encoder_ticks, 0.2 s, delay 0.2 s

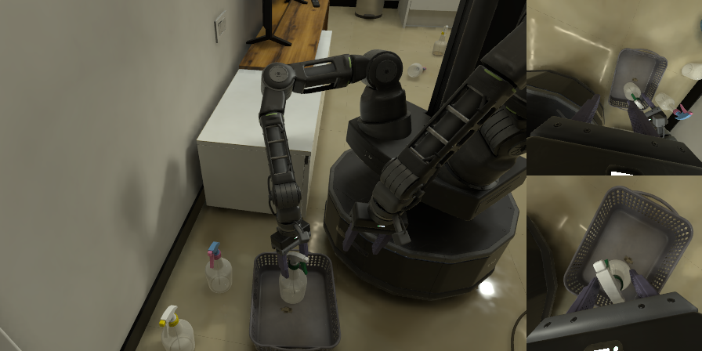R joints 28 79 40 96 -86 49 -33, 483 -35 151, -2 18 -98, 100 10 0, 66. L joints -23 23 -22 127 2 31 54, 414 129 360, 1 -22 -98, 80 -59 14, 62. Torso joints 58. Camera 927 495 1072, -42 -65 -64, -83 55 -2
2364,2948,2499,3142,1070,2601,1675,66,1786,2310,1794,3495,2072,2403,2658,62,58

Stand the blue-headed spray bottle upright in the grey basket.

2368,2903,2520,3175,1100,2618,1673,66,1786,2310,1794,3495,2072,2403,2658,62,58
